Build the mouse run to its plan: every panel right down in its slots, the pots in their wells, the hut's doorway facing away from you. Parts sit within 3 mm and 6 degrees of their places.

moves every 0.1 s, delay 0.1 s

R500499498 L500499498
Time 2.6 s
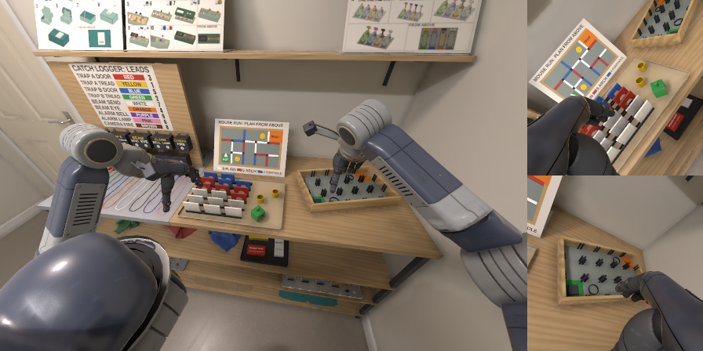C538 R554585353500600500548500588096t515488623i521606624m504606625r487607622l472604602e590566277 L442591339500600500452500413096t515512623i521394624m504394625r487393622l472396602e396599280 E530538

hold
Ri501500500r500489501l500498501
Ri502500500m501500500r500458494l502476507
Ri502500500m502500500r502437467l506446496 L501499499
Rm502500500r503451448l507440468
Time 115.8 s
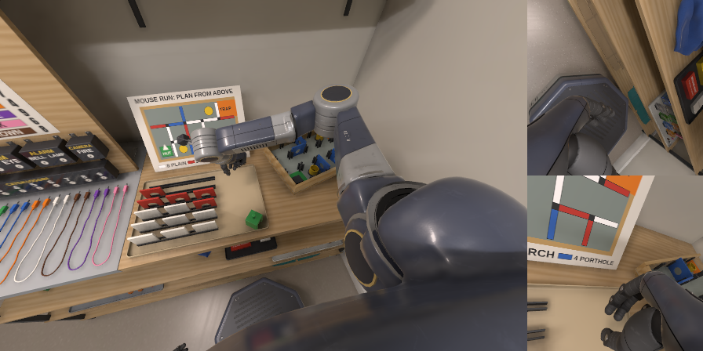C552 R461626349491600496528506596016t515531625i524562626m506562626r491540566l479539559e531559337 L437696217586514549531410471096t515512623i521394624m504394625r487393622l472396602e467627190 E475552

R437500486502485504500e456505490
R437499486502486505500e458504488
R437499486503486505500e457505484
R437499487503485505500e459506482
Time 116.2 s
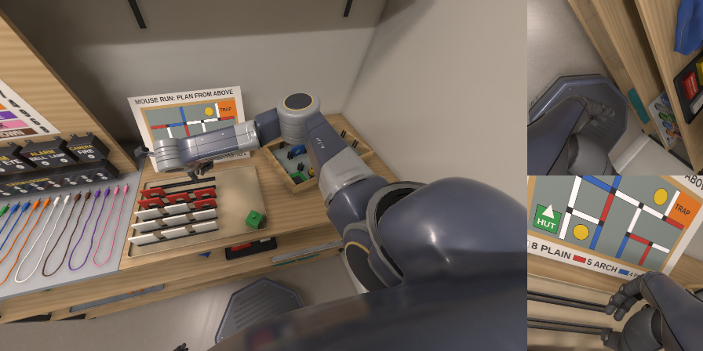C552 R433627342487599496506505600016t515531625i524562626m506562626r491540566l479539559e512561332 L437696217586514549531410470096t515512623i521394624m504394625r487393622l472396602e467627190 E475552

R437499487502485504500e459506478
R440502488502486504500e460508475
R446506489502488504500e466510474
R460511492502491504500e474511478
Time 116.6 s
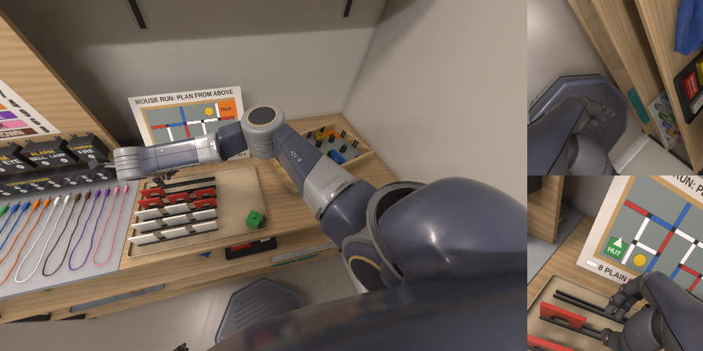C552 R405628336483598495484502599016t515531625i524562626m506562626r491540566l479539559e495565320 L437697217586514549531410470096t515512623i521394624m504394625r487393622l472396602e467628190 E475552

R477512496502494503500
R491508499
R499504501
R501500501500500501500
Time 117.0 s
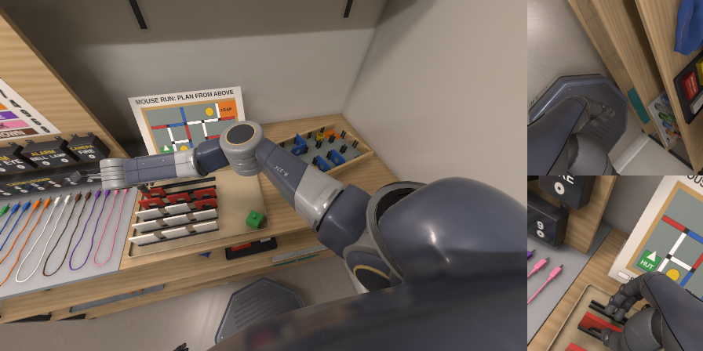C552 R396632334480598496477500597016t515531625i524562626m506562626r491540566l479539559e490568316 L437697217586514549531410470096t515512623i521394624m504394625r487393622l472396602e468628190 E475552

hold
hold
hold
hold
R503499500
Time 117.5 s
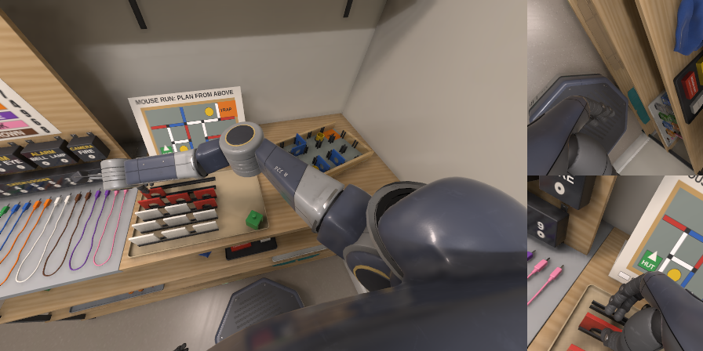C552 R396632334480598495477500597016t515531625i524562626m506562625r491540566l479539559e490568316 L437697217586514549531410470096t515512623i521394624m504394625r487393622l472396602e467628190 E475552

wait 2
R502499500
hold
R502500500t500505500i500495500m500495500
R501509500t500506500
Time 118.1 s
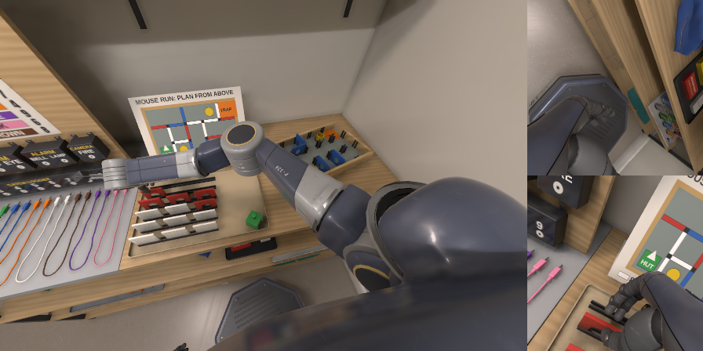C552 R396632334480598495477500597016t515531625i524562626m506562626r491540566l479539559e491568317 L437697217586514549531410470096t515512623i521394624m504394625r487393622l472396602e467628190 E475552

R501517500i500494500m500494500
R501516500t500505500i500494500m500494500
R501510500t500505500i500494500m500494500
R502506499t500502499i500498499m500499499
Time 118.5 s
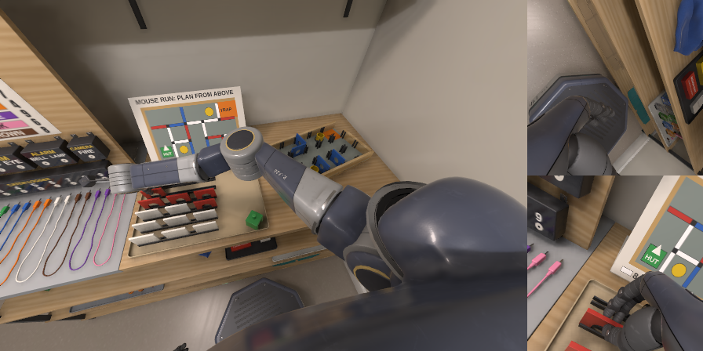C552 R396638335480598495477500597004t515537625i524555626m506555626r491540566l479539559e490572316 L437697217586514549531410470096t515512623i521394624m504394625r487393622l472396602e467628190 E475552

Ri499499499r499500499
Rm500500499l500500499
R501498500t500503499r500500498
R501491500
